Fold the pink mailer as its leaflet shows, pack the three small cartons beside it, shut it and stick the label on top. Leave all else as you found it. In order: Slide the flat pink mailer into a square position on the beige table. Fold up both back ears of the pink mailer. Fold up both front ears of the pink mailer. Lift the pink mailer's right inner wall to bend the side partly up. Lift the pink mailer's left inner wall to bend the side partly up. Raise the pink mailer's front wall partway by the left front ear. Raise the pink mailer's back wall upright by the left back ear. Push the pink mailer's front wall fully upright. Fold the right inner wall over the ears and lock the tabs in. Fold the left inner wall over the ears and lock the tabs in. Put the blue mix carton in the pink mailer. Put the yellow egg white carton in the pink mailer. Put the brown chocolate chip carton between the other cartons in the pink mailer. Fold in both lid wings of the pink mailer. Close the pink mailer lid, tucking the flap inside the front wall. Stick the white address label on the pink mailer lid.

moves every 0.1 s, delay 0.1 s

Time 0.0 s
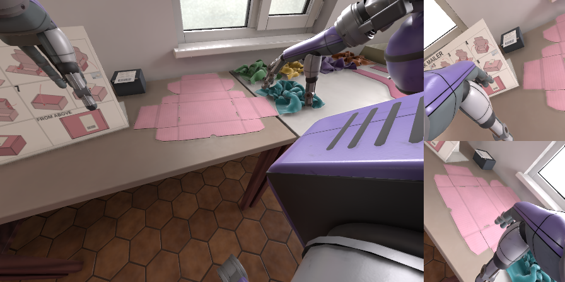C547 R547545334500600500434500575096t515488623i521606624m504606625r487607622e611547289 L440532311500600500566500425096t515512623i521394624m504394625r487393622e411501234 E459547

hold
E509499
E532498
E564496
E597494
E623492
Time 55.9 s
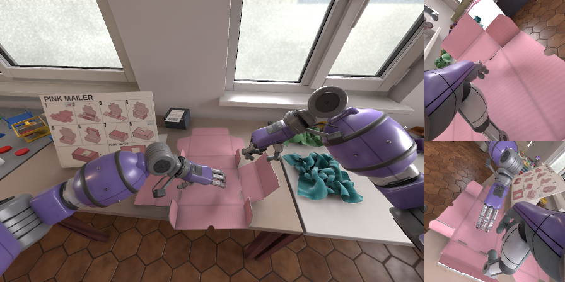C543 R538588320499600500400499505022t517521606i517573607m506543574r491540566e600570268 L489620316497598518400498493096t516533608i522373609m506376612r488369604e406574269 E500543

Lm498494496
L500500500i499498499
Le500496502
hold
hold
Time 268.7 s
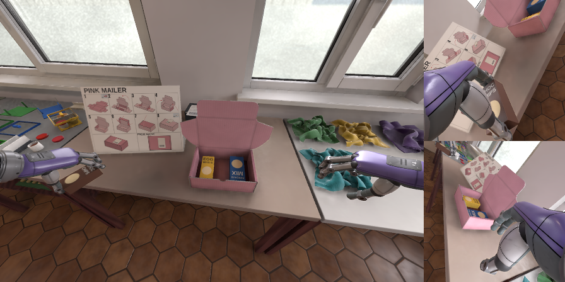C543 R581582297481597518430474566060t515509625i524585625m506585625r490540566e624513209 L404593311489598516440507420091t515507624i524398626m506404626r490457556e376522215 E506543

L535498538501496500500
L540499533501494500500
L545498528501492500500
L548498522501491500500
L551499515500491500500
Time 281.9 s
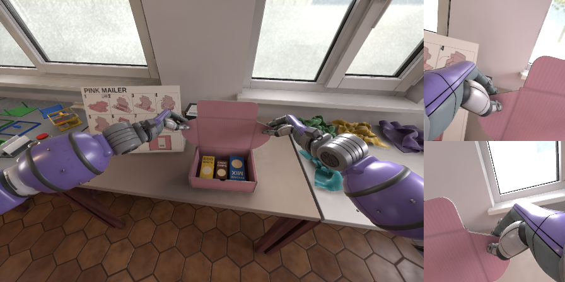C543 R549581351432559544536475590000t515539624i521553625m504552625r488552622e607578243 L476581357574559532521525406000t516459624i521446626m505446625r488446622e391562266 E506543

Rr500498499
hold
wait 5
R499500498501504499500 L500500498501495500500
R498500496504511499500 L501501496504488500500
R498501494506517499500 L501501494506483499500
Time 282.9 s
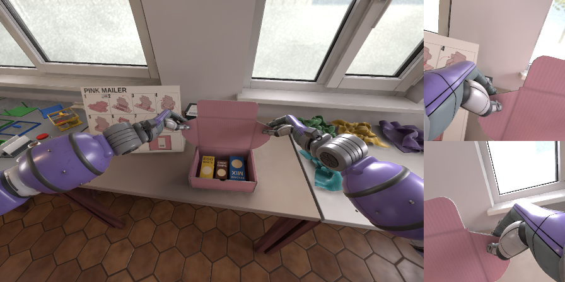C543 R549581351434559547539473588000t515539624i520553625m504552625r487552621e603583241 L476581356572559537525527407000t515459624i520446626m505446625r487447621e393566265 E506543

R497501493506519500500 L501501493506481499500
R497501493504520500500 L502501493504481500500e520528498
R496500494502520500500 L503500493502480500500e523525503
R495500494501520500500 L503500493501480499500
R495500493500520500500 L503500493500480499500
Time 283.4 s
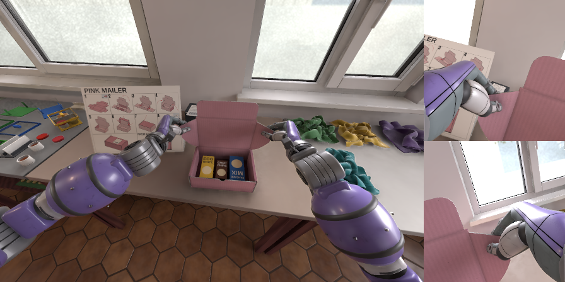C543 R549581348453555569564467569000t515539624i520553625m504553625r487553622e587598238 L477581354557555561552533421000t515460625i520446625m505446625r487446621e401579264 E506543

R495500493500520502500 L504500492500480498500
R495500493501519504500 L505500492500480496500
R494500494501519506500e465508505 L505500493499481494500e536518507
R493500494500518507500t501518493i500490496r501495498e478501511 L506500493499482493500e535514507
R492500494500517509500e487498515 L507500493499483491500e535513505
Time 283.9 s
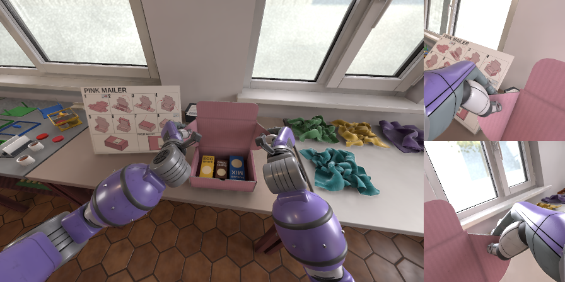C543 R546581345479553582588473539000t515539624i520553625m504553625r487555622e562606240 L478581350533553578581527447000t515460624i520446625m505446625r487445622e423592268 E506543

R492500495500514513500e492497515 L508501493498486487500e532512502
R491501495499510516500e497496515 L508501494496490484500
R491500496499505518500e494497510 L508500495495495482500
R490500498499503519500e485500505 L509500496496497482500
R489500499499505519500e476501504 L511500496497494482500
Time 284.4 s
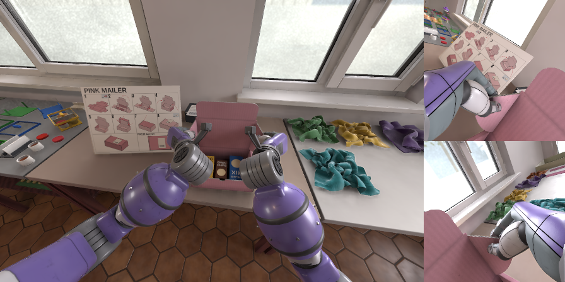C543 R542582342482549585598499522000t514539624i521552625m504553625r487553622e558605246 L482581347532550581593500463000t514460624i520447625m505446624r487446621e435597267 E506543

R490503494503506514500t503518493i500492497m500494497e482504493 L509504492501494486500
R493508485511503507500 L505509484509497491500
R496513479516500502500 L501513478515500496500t504480492m499504499r500502499
R497516478517499500500 L500516477517501497500
R497519480517499499500 L500519479517502498500
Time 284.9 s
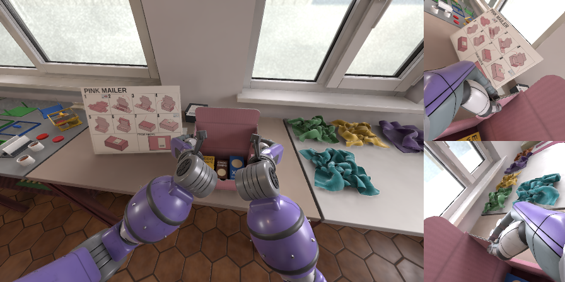C543 R539584337480535591598513517000t514538624i521551625m504552624r488552621e555608236 L484584341534535587594487468000t514460624i520447625m504446624r487446621e436602259 E506543

R497522481516498498500e518502459 L500523480516502499500e477504471
R497527480516498498500e517500462 L500528480516502499500e479502474
R497531482516499498500t504519492i499493497e511498468 L500532482516501499500e487502476
R496527486512499499500 L501528486512501499500e493502482
R496514494505499500500 L502515494
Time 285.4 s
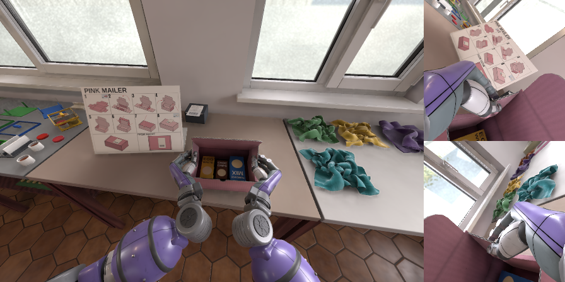C543 R539595327480505598598504520000t514538624i521551624m504553625r488553622e563609216 L483594331535505593594496465000t514460624i520447625m503445625r487445621e427604244 E506543

R498506499
L502504500499501500500
hold
L502503500
R498502500499500499500 Lt504486495i500507497m501504498r501503499
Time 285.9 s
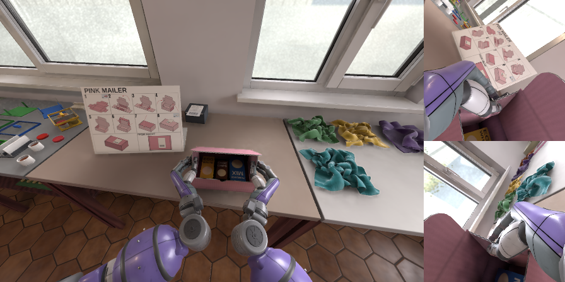C543 R538598325480500598598503520000t515538624i521551624m504553625r488553622e563609213 L483597329535500594594497465000t514460624i520447625m503445625r487445621e426605242 E506543

R498502500499505498500 Lt501496499i500502500m500501500r500501500
R497502500499510497500 Lt500501500i500499500m500499500r500499500
R497502500498512496500 Lt500501500i500499500m500499500r500498500
R498501500498511496500 Lt500502500i500499500m500498500r500498500
R498501500499507497500 Lt500502500i500498500m500497500r500497500
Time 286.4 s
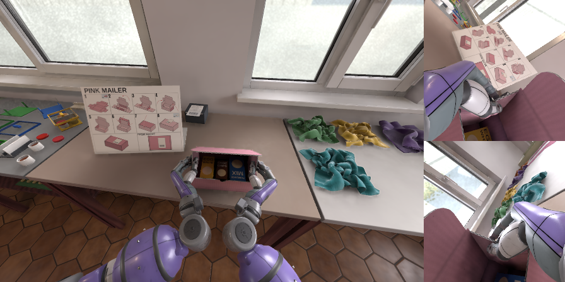C543 R538598325493501600600500507000t515539624i521551624m504553625r488552621e556610215 L484598329535500594593497465002t515462625i520445625m503444626r487444622e426605242 E506543

Lt500506499i500494499m500494499r500494500
Lt500511500i500486500m500487500r500491500
Lt500515500i500481499m500486500r500485500
Lt500517500i500482500m500485500r500483500
Rt504518493 L498500497499501501500t500518500i501485500m501485500r501487500
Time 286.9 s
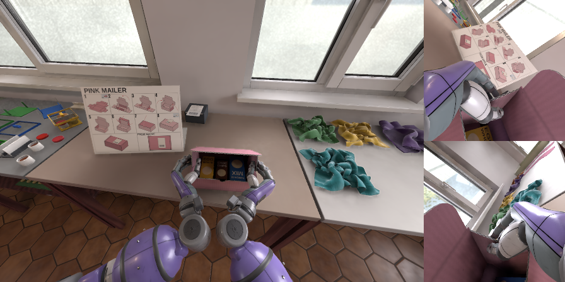C543 R538598325499501600600497501000t515539624i521552625m504553625r488552621e552610216 L484598329536501593593497464026t514472625i520431625m503431626r487433622e426604242 E506543

L492498484496504502500t501518500i501485501m501483500r501483500
L486496473492507502500t501518500i500484500m500482500r500483500
L479494475490509501500t500518500i500483500m500482500r500483499
L475491483490512500500t500517498i500484498m500483499r500482499
L471489491490514499500t500511498r500487500e449466485
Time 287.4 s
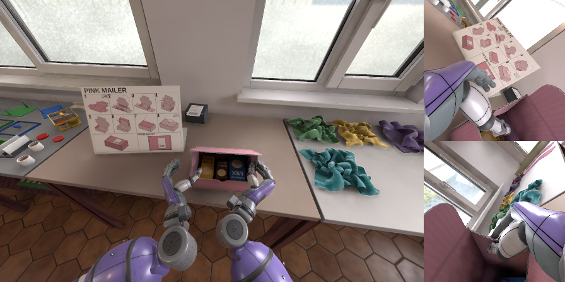C543 R538598325499501600600497501000t516539624i521552625m504552625r488552621e552610216 L478597320544511589590495456081t515501625i521404626m504404626r487406622e414600236 E506543

L471486499491515499500m500495500e452461486
L482483515494512503500e471473500
L492479531497509508500t500501500e491489515
L499475542500507513500e500496529
L501471545501507516500
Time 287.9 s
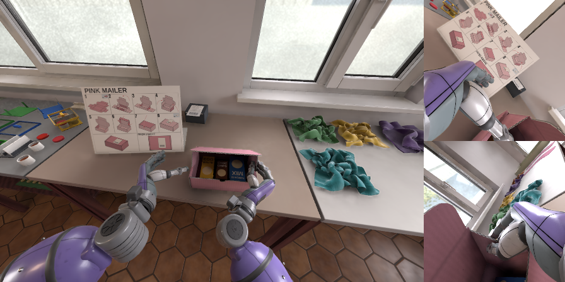C543 R538598325499501600600497501000t516539624i521552625m504552625r488552621e552610216 L468589324563525574577491437096t515512623i521394624m504394626r487393622e396586234 E506543

L502465541502509519500
L503462533502510522500
L508461522502510524500
L516463513502511526500e502476541
Ri499493497m501493496 L526470506502512527500e511481541
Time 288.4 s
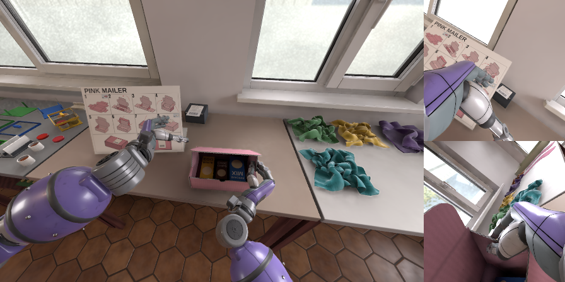C543 R538598325499501600600497501000t516539624i521552625m504552625r488552621e552610216 L470571343561546564564519426096t515512623i521394624m504394626r487393622e395576257 E506543

L534480500502511526500e520489539
L540487494503512526500e527493538
L541494490502512525500e529495535
L541495486502512525500e533493534
L543495483503512526500e537490535
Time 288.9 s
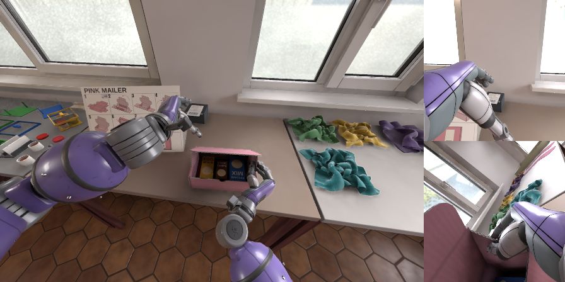C543 R538598325499501600600497501000t516539624i521552625m505552625r488552621e552610216 L488562341545570555530546417096t515512623i521394624m504394626r487393622e405570278 E506543

L543495482503512526500e540487534
L541496485502511526500e542484531
L537498494501510523500e539483525
L532502499501509519500e532485519
L518508494501505511500
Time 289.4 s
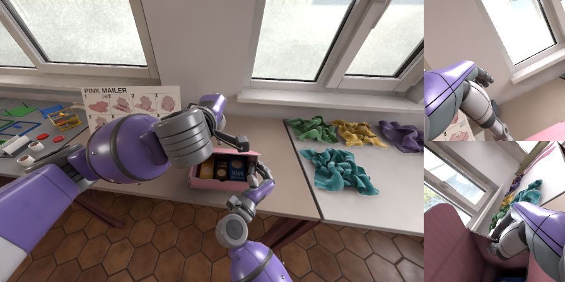C543 R538598325499501600600497501000t516539624i521552625m505552625r488552621e552610216 L509560334519584552488554417096t515512623i521394624m504394626r487393622e427563295 E506543

L504511489
L499508492
hold
hold
hold
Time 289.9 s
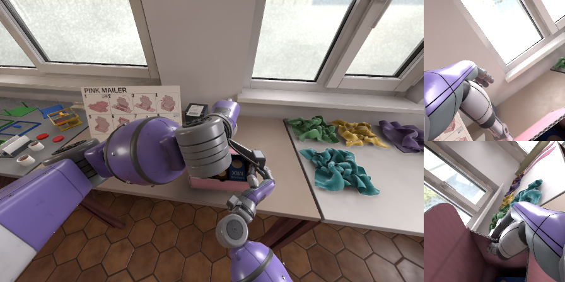C543 R538598325499501600600497501000t516539624i521552624m505552624r488552621e552610216 L513564331513585552479553418096t515512623i521394624m504394626r487393622e431563297 E506543

hold
hold
L500501501
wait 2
Rt502517494i499494498
Rt501508497i500497499m500497498r500498499
Rt501500500i501500500m500501500r500501500
Rt500499500i500501500
Rt500499500i500502500m500502500r500502500
Rt500498500i499502500m500502500r500503500
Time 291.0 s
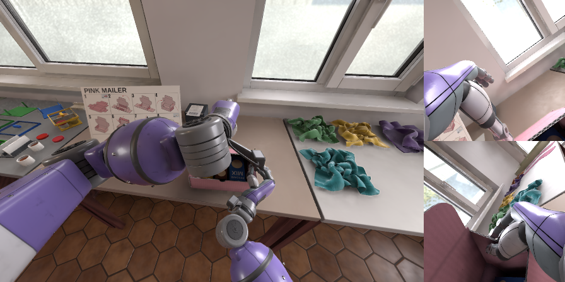C543 R538598325499502600600497501002t516537624i521554625m505554625r488553621e552610216 L513564331513585552479553418096t515512623i521394624m504394626r487393622e431563296 E506543

Rt500497500i500503500m500503500r500504500
Rt500491500i500510500m500510500r500508500
Rt499486500i500515500m500515500r500513500
Rt499483500i500519500m500515500r500517500
Rt499482500i500519500m500518500r500519500
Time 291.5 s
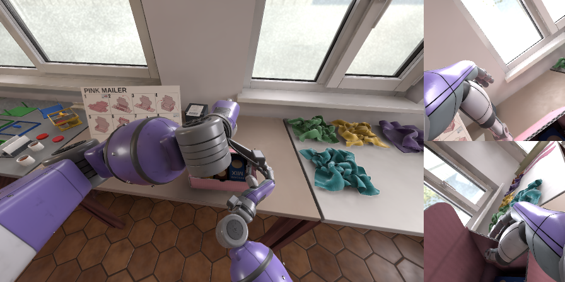C543 R538598325499502600600497501026t515526624i521566625m505567625r488565621e552610216 L513564331513585552479553418096t515512623i521394624m504394626r487393622e431563296 E506543

Rt500481500i500519500m500517501r500521500 Lt500501500
Rt500482500i500517500m499519500r500519500
Rt500489500r500513500
hold
Rm500503500
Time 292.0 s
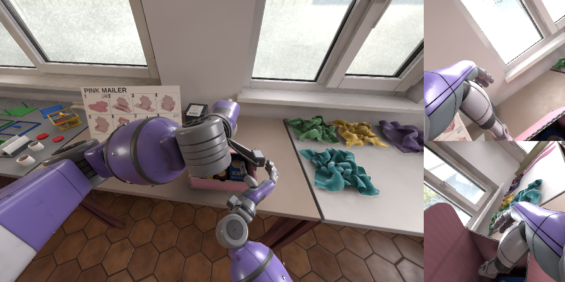C543 R538598325499502600600497501076t515501624i521592625m504592625r487593622e552610216 L513564331513585552479553418096t515512623i521394624m504394626r487393622e431563296 E506543

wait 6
Lt501501499
hold
hold
R503500494498495501500
R506499484495488502500
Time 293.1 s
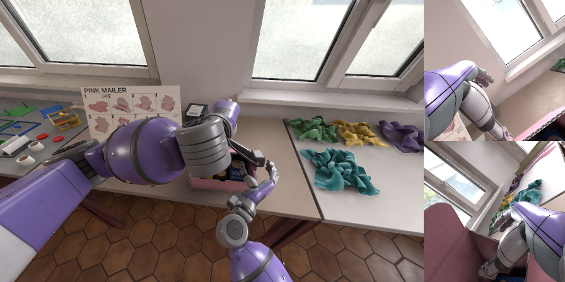C543 R538598325499502600600497501077t515501624i521593625m504593625r487594622e552610216 L513564331513585552479553418096t516512622i521394624m504394626r487393622e431563296 E506543

R508498478494484503500 Lt499500500
R508498476494483504500e545487472 Lt500499500
R513495480492482504500e553481477 Lt500498501
R522491486491483504500e560474485 Lt500498501
R528487490491484503500e564467491 L500506496498499500500t500497501
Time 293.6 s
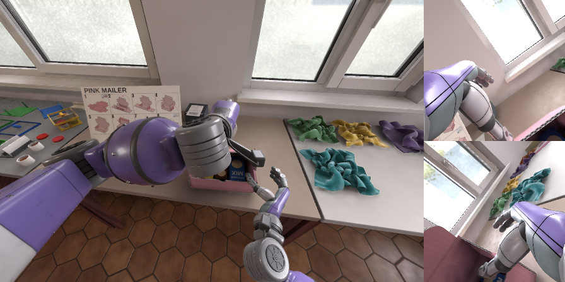C543 R541597314471512595596505529078t515501624i521593625m504593625r487594622e573605203 L513564331513585552479553418096t516511623i521394624m504394626r487393622e431563296 E506543

R529487492491485501500e559462492 L499515491496498501500t500497501
R522487497493486492500e549465499 L498521487494497501500t501499500
R511490505496488479500e535474512 L498522487494496501500
R505492510498490471500e528479521 L498523488494496502500t501502499
R504492511500491469500e524480523 L498523490495497502500
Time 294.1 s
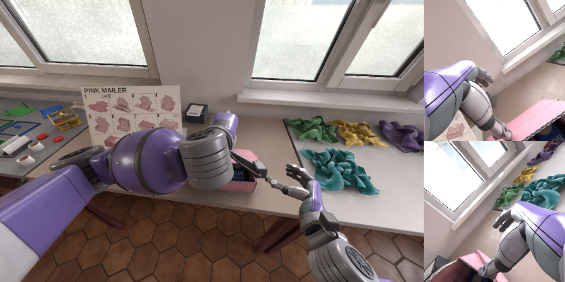C543 R552591312450530581585500553078t515501624i521593625m504593625r487594622e601587202 L512572326510589545482546413096t515505624i521394624m504394626r487393622e433567295 E506543

R504493511500490468500e523479523 L499524490494497501500
R503493510499490468500e521478522 L499524491494497501500
R503493510499490469500e518478521 L499524493494497501500t501502500
R503493510500490469500e516478520 L498525494494496501500
R503493510500490469500 L498526495494496501500
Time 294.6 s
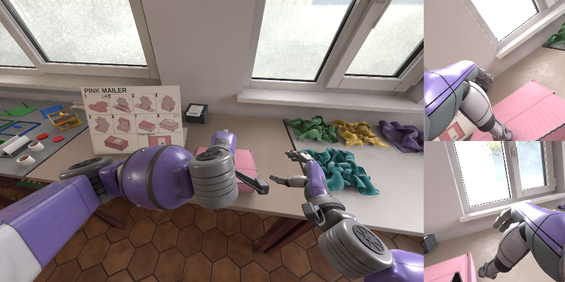C543 R555588318464560572556452568078t515501624i521593625m504593625r487594622e615573217 L511586321505594535487535407096t516506624i521394624m504394626r487393622e434574291 E506543

R502493510500490469500 L498525496494497501500
R502493510499490469500 L498525498494497501500
R502493510499490469500 L498526498495496500500e499508493
R502494509500490470500 L499519499496497500500t500502499
R501495509500490469500
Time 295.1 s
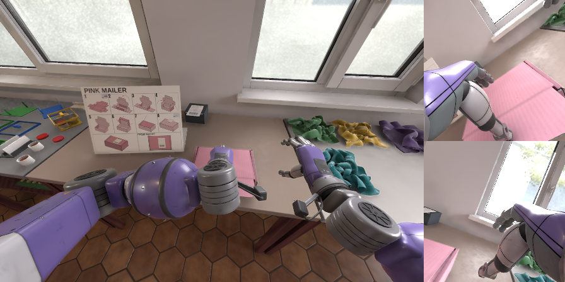C543 R557585323491574567507433574078t515501624i521593625m504593625r487594622e619565225 L510600319502597525493525403096t517506624i521394624m504394626r487393622e434579288 E506543

R492495512497486473500 L500502500
R478495517494481479500
R466495518491476484500
R458495516488473486500 L500500500
R456495516487472488500 Lt499501500
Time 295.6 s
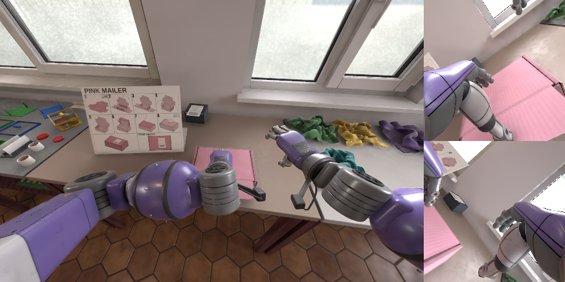C543 R547583330502580560456447572078t515501624i521593625m504593625r487594622e617561241 L510601319502597524493524403096t517507623i521394624m504394626r487393622e434579288 E506543

R456496519487471488500
R459499524487472488500
R461502530487472488500
R464505535487471488500
R470509537488472488500
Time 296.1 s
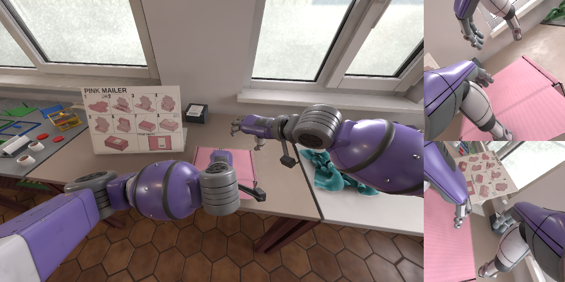C543 R525583343497593537414478547078t515501624i521593625m504593625r487594622e603552272 L510601318502597524493524403096t516508623i521394624m504394626r487393622e434579288 E506543

R474516537489474489500 Lt499500500
R479527534490478491500
R485537525494486494500
R493543514498494497500
R499542504e490517499
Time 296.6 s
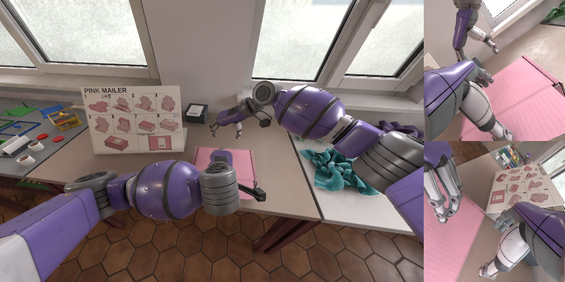C543 R513595358501598521401498513078t515501624i521593625m504593625r487594622e580551288 L510601318502597524493524403096t516508623i521394624m504394626r487393622e435579287 E506543

R501538497e498516496
R500527496e501512496
hold
R500502499
hold
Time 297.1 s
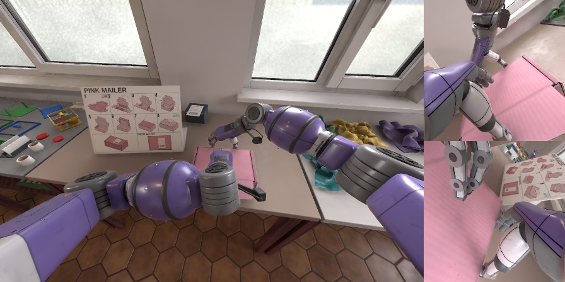C543 R513610358502598521401499512078t515501624i521593625m504593625r487594622e577557287 L510601318502597524493524403096t515508623i521394624m504394626r487393622e434579288 E506543

hold
Ri500501501
Lt501500500
hold
Ri501499500
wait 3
Ri501499500
R500500500
hold
Ri501500500
hold
hold
Ri501499500
hold
L500505499501501500500
L499516496502502500500
L498523493505502500500
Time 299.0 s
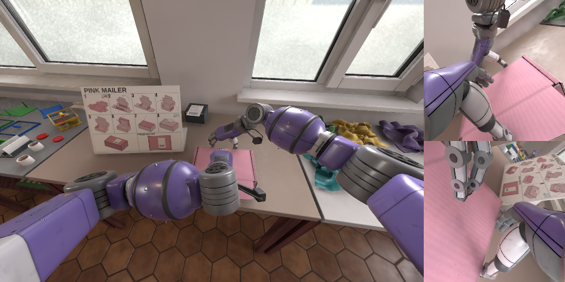C543 R513610358502598521401499513078t515501624i521593625m504593625r487594622e577558287 L510601318502597524493524403096t516508623i521394624m504394626r487393622e434579287 E506543

L498521493511501499500
Ri501500500 L498517493516501498500
L499513493518501498500e494508490
L499511494516500499500e497506492
L500510498513500499500e499506493
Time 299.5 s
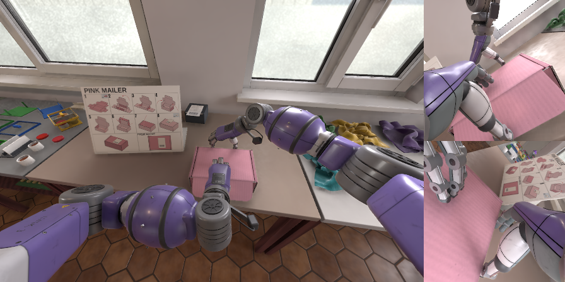C543 R513610358502598521401499513078t515501624i521593625m504593625r487594622e577558287 L510609316505590544491544411096t516507624i521394624m504394626r487393622e430584282 E506543

L500507503509500499500e499503496
L500502508504500500500t500501500
L501494512500500500500t500501500
L501488515497500500500
L501484516497500500500t499496501
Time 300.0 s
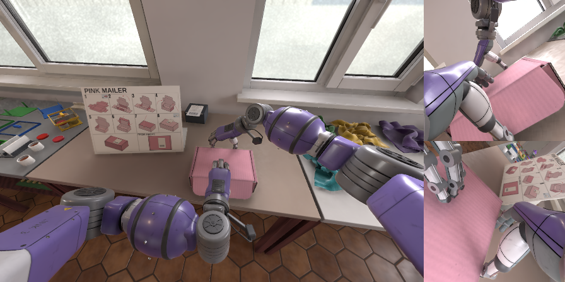C543 R513611358502598521401499513078t515501624i521593625m504593625r487594622e577558287 L510610318505585553492553416096t516512622i521394624m504394626r487393622e430584282 E506543

L501484513498500501500
L501485512498499501500
L501487512499499500500t499495501
Ri501499501 L501486512498500500500e501490509
L501483514497500500500e501487511
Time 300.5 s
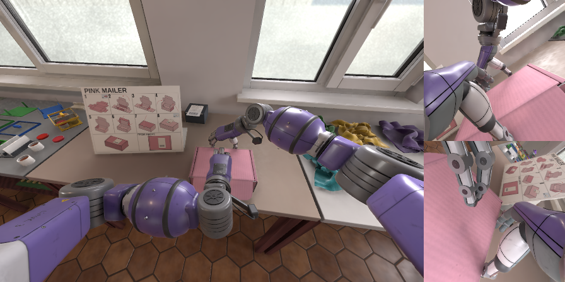C543 R513611358502598521401499513078t515501624i521594625m504593625r487594622e577558287 L510603323505587548491548413096t515512622i521394624m504394626r487393622e431581285 E506543

L501482514497500500500
L501486510498500500500
L501490509498500500500
L501496512498500500500
Ri501499500 L501500511t500502500
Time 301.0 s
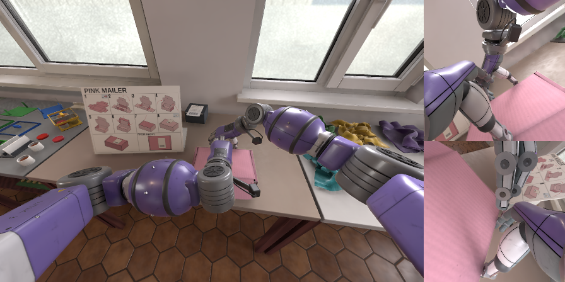C543 R513611358502598521401499513078t515501624i521594626m504593625r487594622e577558287 L511596329504590543491544410096t515508623i521394624m504394626r487393622e432576289 E506543

L501501506499500500500t500503500
Lt500503500
Lt500503499
Ri500499499 Lt501503499
hold
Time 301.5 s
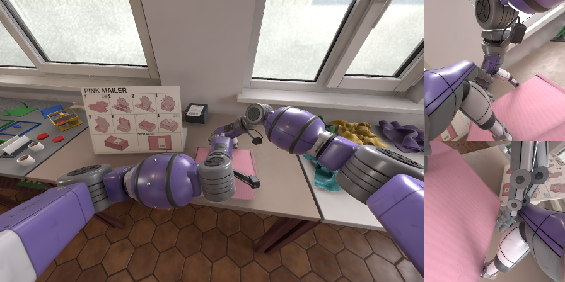C543 R513611358502598521401499513078t515501624i521594626m504593625r487594622e577558287 L511596332504591542491542410096t515510623i521394624m504394626r487393622e432575290 E506543

Lt501502499
L500501499
Lt501500499
L500501499t501499500
Ri500500501 Lt501498501
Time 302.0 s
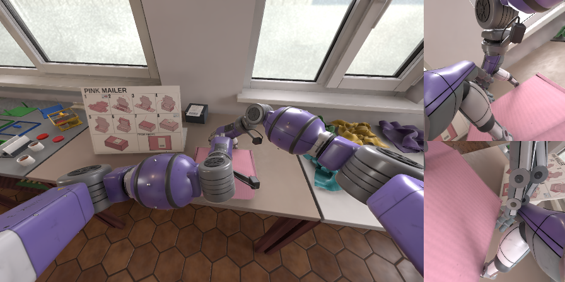C543 R513611358502598521401499513077t515501624i521593625m504593625r487594622e577558287 L511596332504591542491542410096t515511622i521394624m504394626r487393622e432575289 E506543

Lt501496501
hold
hold
Ri501499500 Lt500501500
Lt499504500
hold
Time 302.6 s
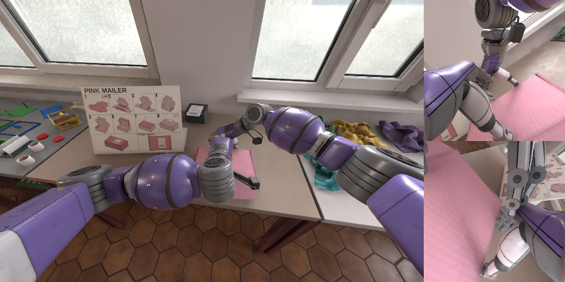C543 R513611358502598521401499513078t515501624i521593626m504593625r487594622e577558287 L511596332504591542491542410096t516507623i521394624m504394626r487393622e432576289 E506543

Lt499504499
Lt499505498
hold
hold
Ri500501500 Lt500502499
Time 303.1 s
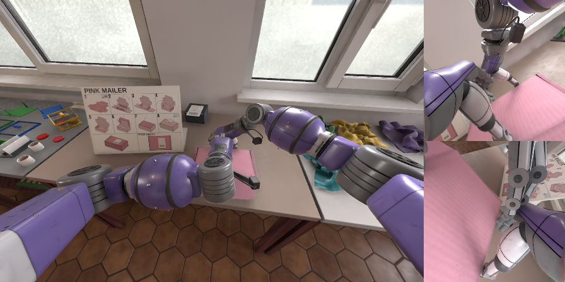C543 R513611358502598521401499513078t515501624i521593625m504593625r487594622e577558287 L511596332504591542491542410096t515511623i521394624m504394626r487393622e432576289 E506543

hold
Lt500501500
Lt500499500
Lt501498501
Ri500499500 Lt501497501
Lt501496501
Lt501496501
hold
Lt500503500
